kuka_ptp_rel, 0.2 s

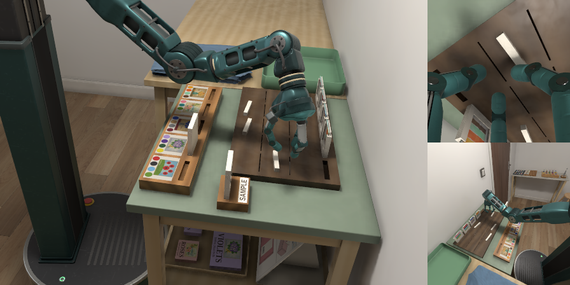R joints 23 48 69 -29 -86 -137, 597 -278 70, 4 -2 -100, -31 95 -4, 34, tips 0 -25 153, 22 13 152, -22 13 152. Torso joints 577. Base. Camera 376 -1119 649, 4 83 -56, 100 -2 3

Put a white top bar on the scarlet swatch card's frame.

PTP_REL {A1 0.91, A2 -0.41, A3 1.32, A4 2.59, A5 -1.72, A6 -5.96}
GRIP(34.4)
